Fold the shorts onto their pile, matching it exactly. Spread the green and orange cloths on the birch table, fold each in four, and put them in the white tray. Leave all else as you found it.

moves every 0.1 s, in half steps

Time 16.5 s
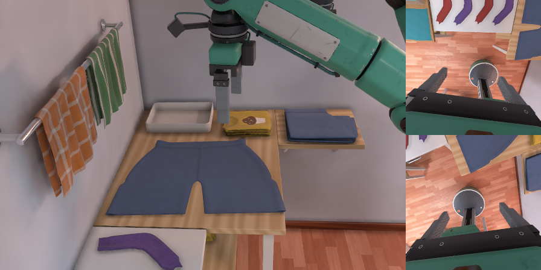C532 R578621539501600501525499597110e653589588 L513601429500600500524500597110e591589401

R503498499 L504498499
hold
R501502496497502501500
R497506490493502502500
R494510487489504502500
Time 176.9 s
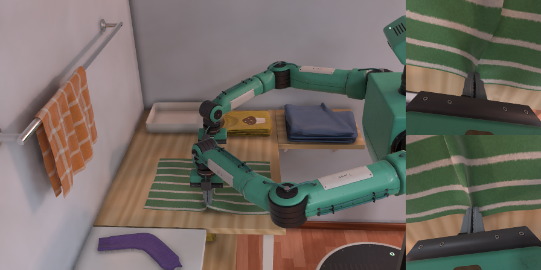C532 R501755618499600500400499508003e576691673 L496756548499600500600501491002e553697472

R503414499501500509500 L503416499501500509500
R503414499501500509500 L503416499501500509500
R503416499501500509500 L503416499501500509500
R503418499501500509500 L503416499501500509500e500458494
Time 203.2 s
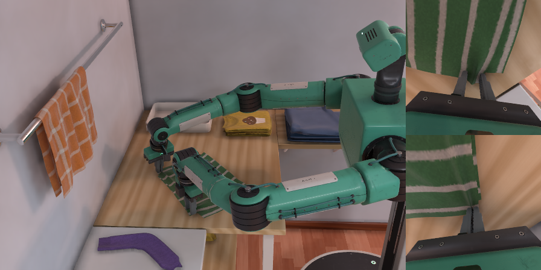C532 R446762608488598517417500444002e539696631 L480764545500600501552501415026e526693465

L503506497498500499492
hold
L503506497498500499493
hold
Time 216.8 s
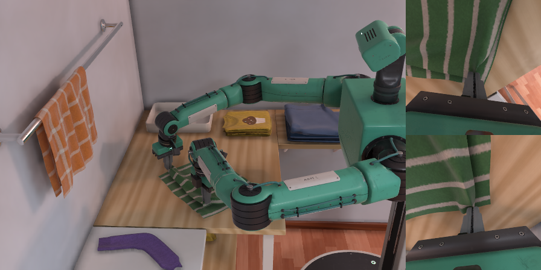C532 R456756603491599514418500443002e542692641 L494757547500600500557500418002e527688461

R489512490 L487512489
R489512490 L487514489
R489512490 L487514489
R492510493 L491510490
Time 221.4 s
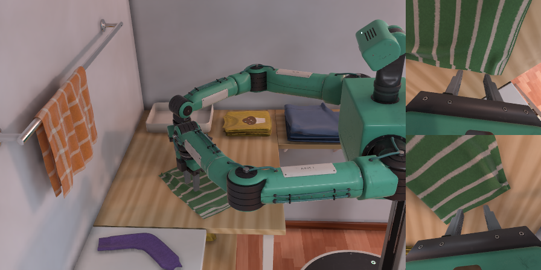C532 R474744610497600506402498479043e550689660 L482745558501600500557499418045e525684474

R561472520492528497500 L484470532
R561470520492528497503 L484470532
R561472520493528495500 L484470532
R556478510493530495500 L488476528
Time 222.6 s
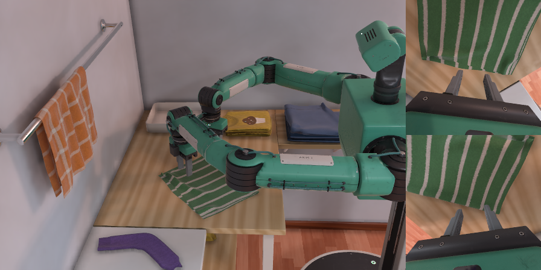C532 R503737606499600500414499550046e563688676 L476738569500600500557500418045e525680489

R539496476500536500500 L497496503
R539496476498536499500 L499496504
R539496476499536497500 L498496506
R539496476501536498500 L498496506
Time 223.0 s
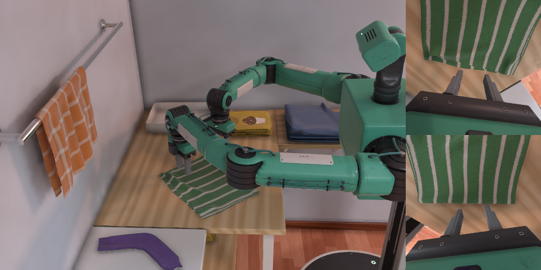C532 R510737601500600500430500572046e564688677 L475737570500600500557500418045e525680491

R537496475500536500500 L498496506
R530496481500528500500 L499496504
R516496491500514500500
hold
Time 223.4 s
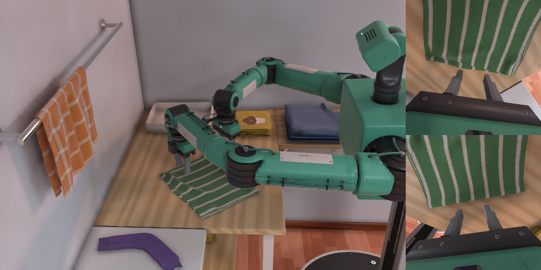C532 R515737599500600500443500582046e564688677 L474737571500600500557500418045e525680492

R501498498
hold
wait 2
R499498496 L502498494
hold
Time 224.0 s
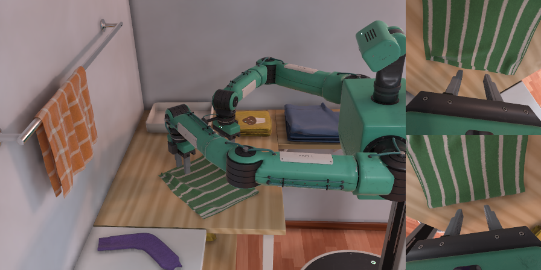C532 R515737598500600500443500582046e563689677 L474737571500600500557500418045e525680492

hold
hold
R501526498 L504526499
R497554497 L506556500500500500503
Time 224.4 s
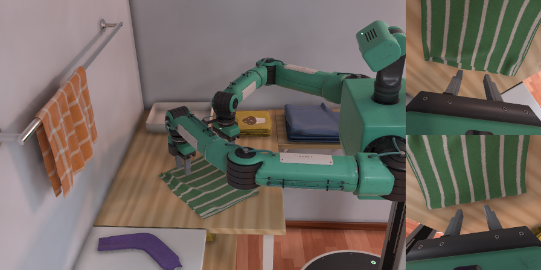C532 R515741598500600500443500582046e563689677 L475741571500600500557500418046e525681492

R495570496e498528495 L506572500
R493566495500500500503 L504568501
R496564494 L506566500
R498562495 L506564500
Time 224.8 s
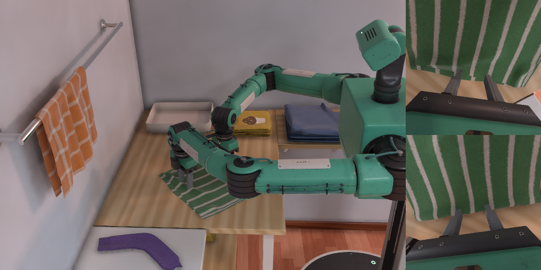C532 R513755597500600500442500582049e563696676 L476756571500600499557499418048e525689493

R499546497 L504548499
R501526498 L503526499502500501500e501512504
R501516498e496506494 L503514499
R503514499 L503514499
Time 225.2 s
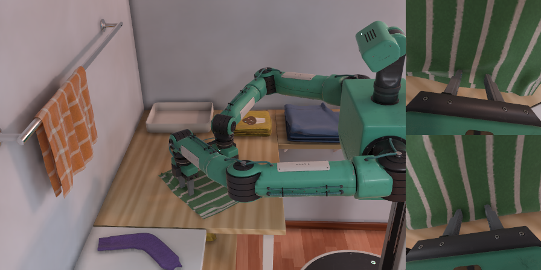C532 R513761597500600500442500582049e563699675 L476762572500600500557500418048e525692493

R501512498500500500497 L503516499
R503516499500500500496 L503516499
L501506498
R503506499500500500503
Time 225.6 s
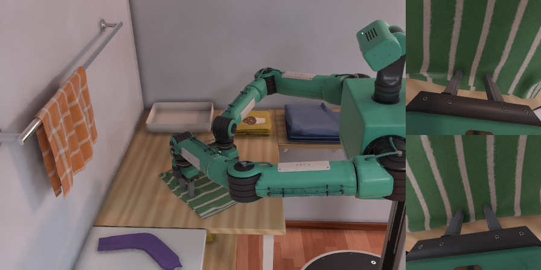C532 R513763597500600500442500582045e563700675 L476764572500600500557500418048e525694493

L501506498
hold
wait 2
R502506501500500500493 L501506498500500500492
hold
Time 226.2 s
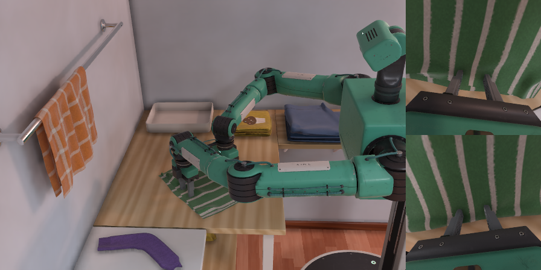C532 R513763597499600500442500582041e563700675 L476764572500600500557500418041e526694494

hold
hold
R503506499501500498490 L503506499500500500490
hold
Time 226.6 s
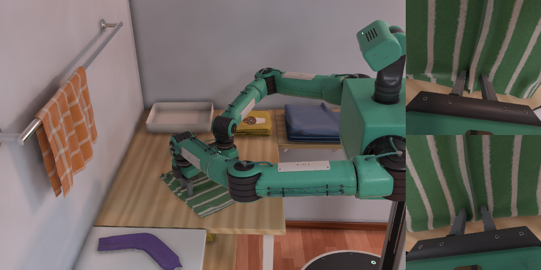C532 R513763597500600500442500582032e563700675 L476764572500600500557500418031e526694494

R501506498501500498493 L503506499500500500493
hold
R503504499500500500497 L501504496
hold
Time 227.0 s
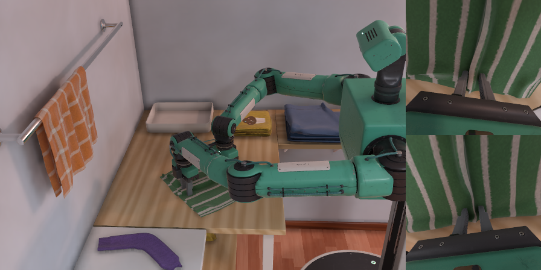C532 R513763597500600500442500582023e563700675 L476764572500600500557500418024e525694494

hold
R503504499500500500493 L501504498500500500490
L501504498500500500490
hold
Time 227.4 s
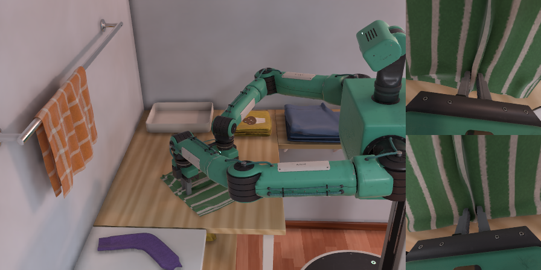C532 R513763597500600500442500582017e563700675 L476764572500600500557500418015e525694494

R502504501501500498492 L501504496500500500493
hold
hold
hold
R503504499500500500495 L501504498501500498495
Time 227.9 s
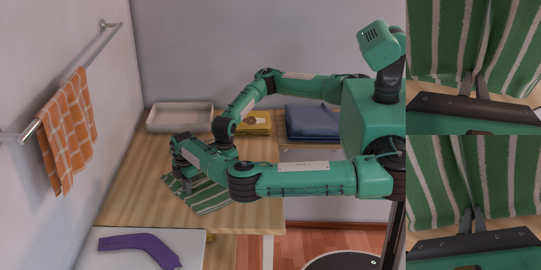C532 R513763597500600500442500582008e563700675 L476764572500600500557500418011e525694494

hold
R503504499
L503504497
hold
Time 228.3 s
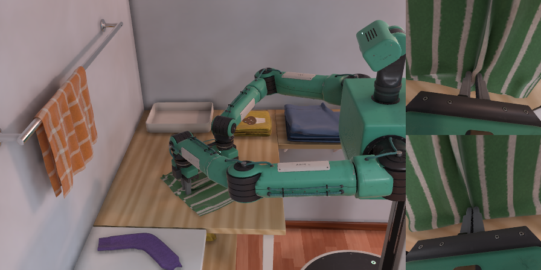C532 R513763597500600500442500582002e563700675 L476764572500600500557500418010e526694494

hold
R503494499 L501494498
R503484499 L501484496
R503476499 L503476497
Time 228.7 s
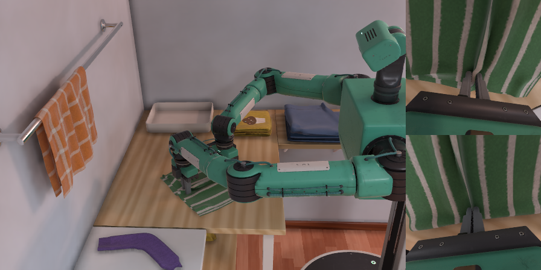C532 R513762597500600500442500582002e563700675 L476763572501600500557500418010e525693493

R503470499502500501500 L503470497
R503458499504500501500 L503458499503500503500
R503446499505500504500 L503446499505500504500
R503438497505500504500 L501438496505500504500
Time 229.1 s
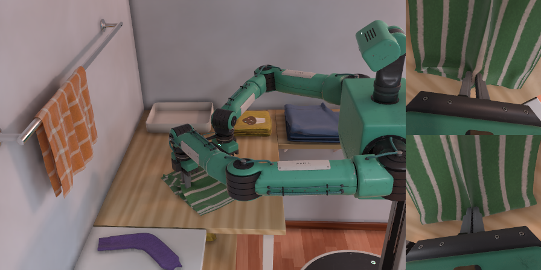C532 R513754598499600501442498582002e563696675 L476755572499600502557502418010e525689491

R501436498506500502500 L503436497505500504500
R501438498506500502500e491464495 L503436499
R501438498505500504500 L501436498506500502500e501466492
R503436497505500504500 L503436499506500502500
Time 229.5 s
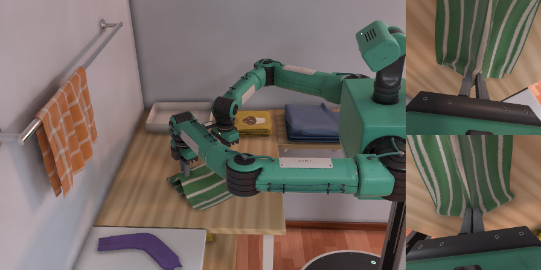C532 R513741598496600505443494582002e561689675 L476741572497600505557506418010e525682488

R503436499506500502500e492470493 L503438497505500504500
R499438502509500505500e494460494 L499438502508500507500
R499446504512500509500 L499444504512500509500e500488483
R498448506516500510500 L498448506514500509500e500498483
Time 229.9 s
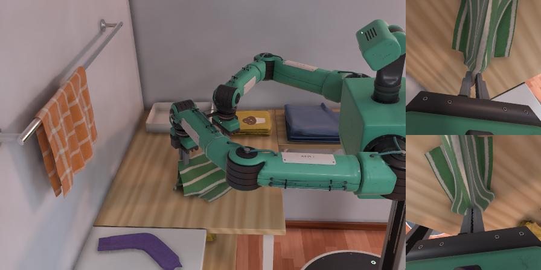C532 R513728598492599511443487581002e560682673 L476729572492599511557513419010e525676484

R493448508516500510500 L494450506516500510500e500492483
R488466517516500510500 L488466517516500510500e499496496
R482488527516500510500e503472499 L482488527516500510500e500504506
R477498534516500510500e506468502 L479500535516500510500e500514513
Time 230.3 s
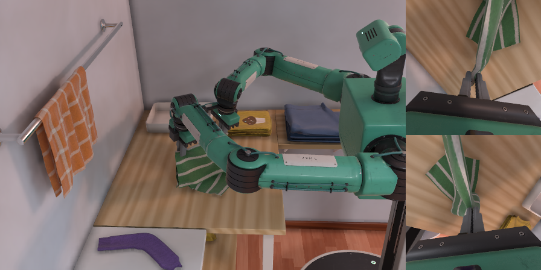C532 R510722602485597521444474579002e560675672 L473722576486597521555526421010e525675482

R477498534515500512500e506476502 L478498532515500512500
R489496519510500508500e502490501 L487496519510500508500
R498498506e500498500
hold
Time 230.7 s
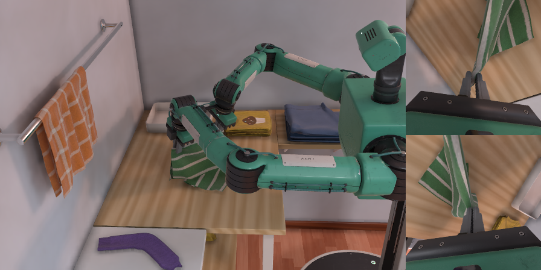C532 R506721607480594528446466577002e561672673 L469722581481594528554534423010e525677483

hold
hold
hold
hold
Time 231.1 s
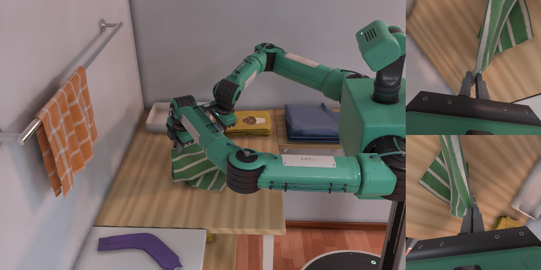C532 R506722607480594528446466577002e561672673 L469722581481594528554534423010e525677483

hold
hold
hold
hold
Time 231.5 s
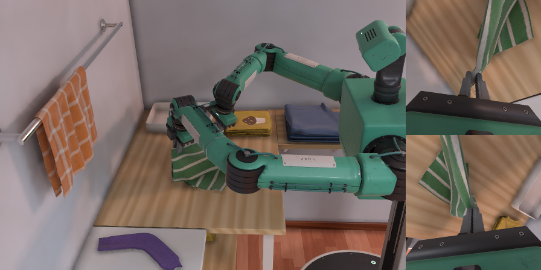C532 R506722607480594528446466577002e561672673 L469722581481594528554534423010e525677483

hold
hold
hold
hold
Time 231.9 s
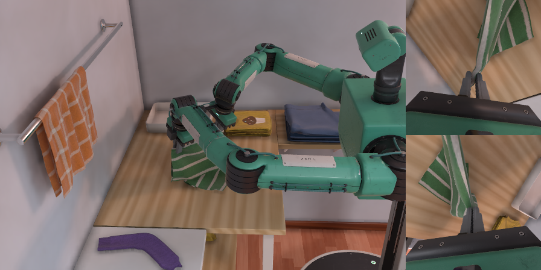C532 R506722607480594528446466577002e561672673 L469722581481594528554534423010e525677483

hold
hold
hold
hold
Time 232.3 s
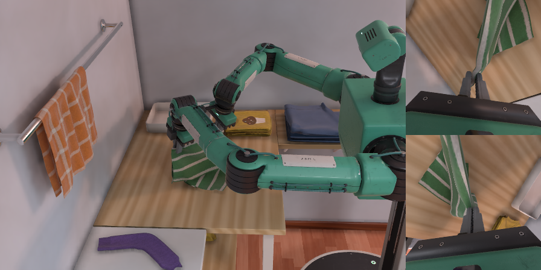C532 R506722607481594528446466577002e561672673 L469722581481594528554534423010e525677483

hold
hold
hold
hold
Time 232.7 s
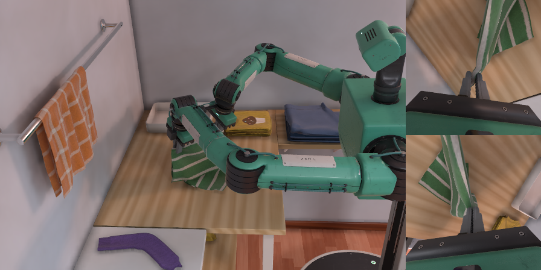C532 R506722607481594528446466577002e561672673 L469722581481594528554534423010e525677483

hold
hold
R506516500 L504496499
R509534503 L508494501
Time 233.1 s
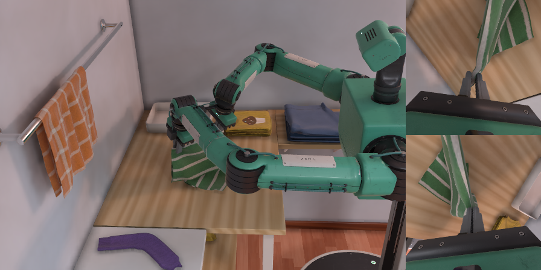C532 R507723607480594528446466577002e561672673 L469722581481594528554534423010e525677483

R511544504 L508490501
R509544503 L508490501
R509542503 L508490501
R511540504500500500531 L506490500
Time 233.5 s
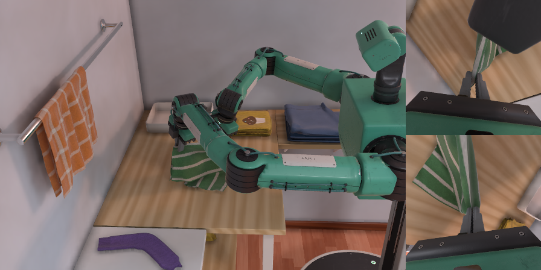C532 R508732608480594528446466577002e562677675 L471721582481594528554534423010e525676483

R509528503 L505490498
R507514505501500498527 L505490498
R502502501
R502496501
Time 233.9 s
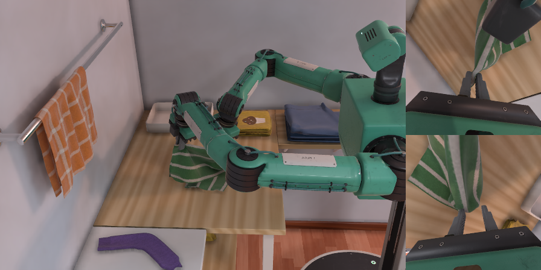C532 R509736609481594528446466577036e562679676 L472719582481594528554534423010e525675483

R499482508493494495500
R496464518485488488500
R496456524482484485500
R496454524483484483503e524484522
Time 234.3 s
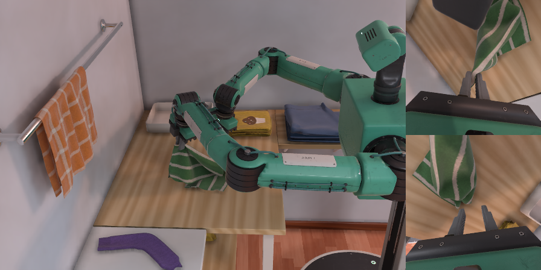C532 R508731612486597518438477575036e567678680 L472720582481594528554534423010e525675483

R496454522483482483500
R494454521482484485503
R496456522482484485500
R493456525484482486500
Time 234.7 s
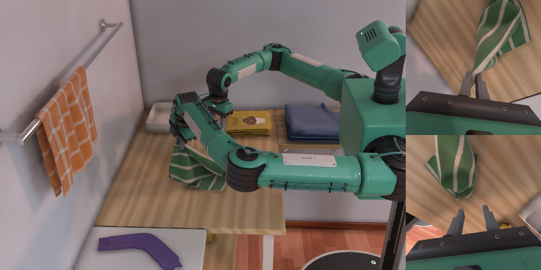C532 R507722617496600504428494569040e571676683 L472720582481594528554534423010e525675483

R478468532491476490500
R462480541497470497500
R453486547500466500500
R450486550500464500503
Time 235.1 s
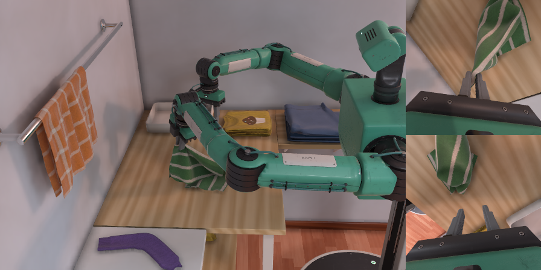C532 R500717626500600499415500552040e571676684 L472720582481594528554534423010e525675483

R451486548502464501500
R451486546502464501500e486494486
R451486546501464503500e481488482
R451486548499464502500
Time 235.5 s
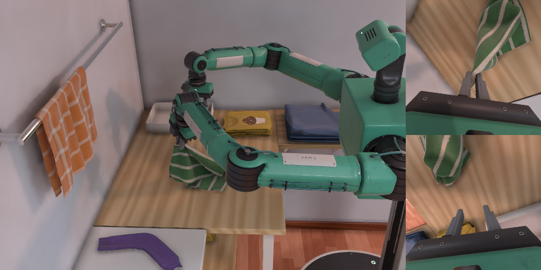C532 R489714637500600500404501528043e569674681 L472720582481594528554534423010e525675483

R452486549500464500500
R452486549502466501500
R451486548501466503500
R455486543501466503500
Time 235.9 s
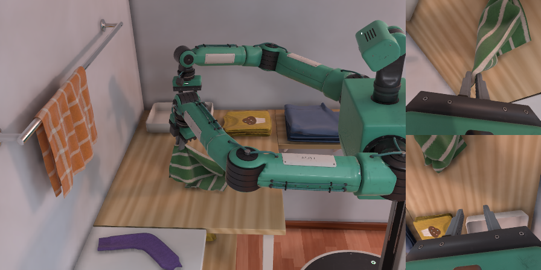C532 R478712648501600499400501503043e564673677 L472720582481594528554534423010e525675483

R473490526501478503500
R491494507
hold
hold
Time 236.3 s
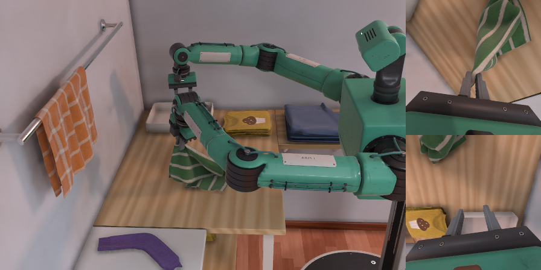C532 R474711651500600500400500493043e563673675 L472720582481594528554534423010e525675483

L510470502502498507500
L515442505501498515500
L520428509499498519500
L520430509500498517500e507454505
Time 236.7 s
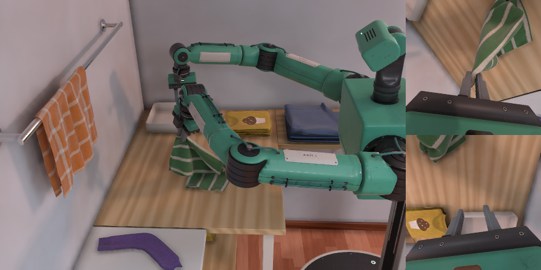C532 R474711651500600500400500493043e563673675 L474710584472592528552539424010e526670482

L518432509500496517500
L521434508501498515500
L536448517504498512500
L552462527505500508500
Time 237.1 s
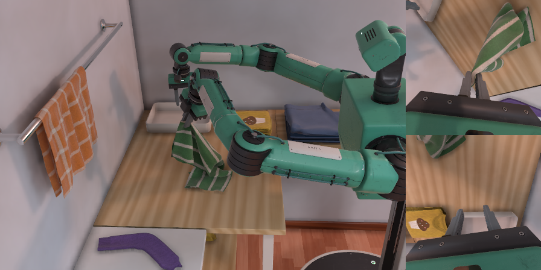C532 R474711651500600500400500493043e563673675 L479697587462588528548545425010e528661482

L560472533504500508500
L560472533504500506500
L561472531504500506500
L561472531504500506500e508476520
